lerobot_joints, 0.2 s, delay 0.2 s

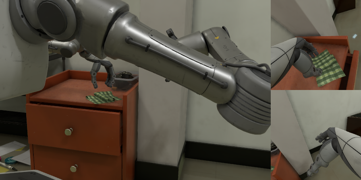R joints 18 64 -14 118 -133 46 -98, 611 -248 571, 37 65 -66, 91 -39 12, 104, tips 9 -10 133, 25 112 135, 7 113 135, -11 113 131. L joints 57 52 -69 112 41 -60 56, 662 132 466, 0 0 -100, -91 40 0, 47, tips 13 -19 134, 25 -83 135, 6 -83 135, -11 -84 131. Torso joints 295. Camera -393 -686 789, 82 51 -25, 53 -85 2
{"right_j1.pos": 18.5, "right_j2.pos": 64.2, "right_j3.pos": -14.2, "right_j4.pos": 117.5, "right_j5.pos": -132.8, "right_j6.pos": 45.9, "right_j7.pos": -98.1, "right_grip.pos": 100, "right_thumb_x.pos": 8.8, "right_thumb_y.pos": -9.9, "right_thumb_z.pos": 133.1, "right_index_x.pos": 24.9, "right_index_y.pos": 112.2, "right_index_z.pos": 134.9, "right_middle_x.pos": 6.5, "right_middle_y.pos": 112.7, "right_middle_z.pos": 135.4, "right_ring_x.pos": -11.4, "right_ring_y.pos": 113.1, "right_ring_z.pos": 131.4, "left_j1.pos": 56.7, "left_j2.pos": 51.8, "left_j3.pos": -68.9, "left_j4.pos": 111.5, "left_j5.pos": 40.7, "left_j6.pos": -59.9, "left_j7.pos": 55.8, "left_grip.pos": 46, "left_thumb_x.pos": 13.5, "left_thumb_y.pos": -19.3, "left_thumb_z.pos": 133.7, "left_index_x.pos": 25.3, "left_index_y.pos": -82.7, "left_index_z.pos": 135.2, "left_middle_x.pos": 6.4, "left_middle_y.pos": -82.9, "left_middle_z.pos": 135.2, "left_ring_x.pos": -11.2, "left_ring_y.pos": -83.7, "left_ring_z.pos": 131.3, "t1.pos": 295.4}

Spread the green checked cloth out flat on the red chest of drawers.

{"right_j1.pos": 18.5, "right_j2.pos": 64.2, "right_j3.pos": -14.2, "right_j4.pos": 117.5, "right_j5.pos": -132.8, "right_j6.pos": 45.9, "right_j7.pos": -98.1, "right_grip.pos": 100, "right_thumb_x.pos": 8.8, "right_thumb_y.pos": -9.9, "right_thumb_z.pos": 133.1, "right_index_x.pos": 24.9, "right_index_y.pos": 112.2, "right_index_z.pos": 134.9, "right_middle_x.pos": 6.5, "right_middle_y.pos": 112.7, "right_middle_z.pos": 135.4, "right_ring_x.pos": -11.4, "right_ring_y.pos": 113.0, "right_ring_z.pos": 131.4, "left_j1.pos": 56.4, "left_j2.pos": 51.5, "left_j3.pos": -69.0, "left_j4.pos": 111.0, "left_j5.pos": 40.5, "left_j6.pos": -59.6, "left_j7.pos": 55.5, "left_grip.pos": 45, "left_thumb_x.pos": 13.3, "left_thumb_y.pos": -18.4, "left_thumb_z.pos": 133.8, "left_index_x.pos": 25.4, "left_index_y.pos": -82.8, "left_index_z.pos": 135.3, "left_middle_x.pos": 6.8, "left_middle_y.pos": -82.9, "left_middle_z.pos": 135.3, "left_ring_x.pos": -11.2, "left_ring_y.pos": -83.6, "left_ring_z.pos": 131.3, "t1.pos": 295.4}
